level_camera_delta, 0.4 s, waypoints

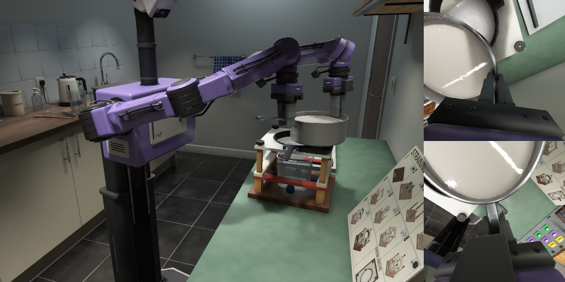R 230 271 956, 5 100 -6, 48 -8 -87, 23. L 428 270 1065, 4 100 -7, 88 0 48, 10. Base. Camera 578, -1 32 95, 100 2 0

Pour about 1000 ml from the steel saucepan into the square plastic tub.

R496496500493501497477 L497494502495501496490
